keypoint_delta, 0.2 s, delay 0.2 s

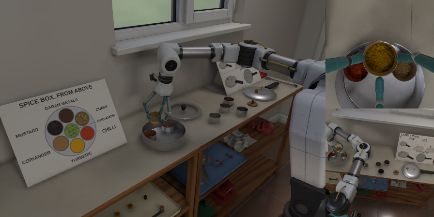R -23 560 997, -17 97 19, 97 13 21, 52, tips 0 -36 199, 31 20 200, -21 12 197. Base. Camera 656, 0 46 89, 100 0 0

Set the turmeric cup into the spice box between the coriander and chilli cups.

R501521500515501504485498498t500509499i491487497m500500500 B500500500
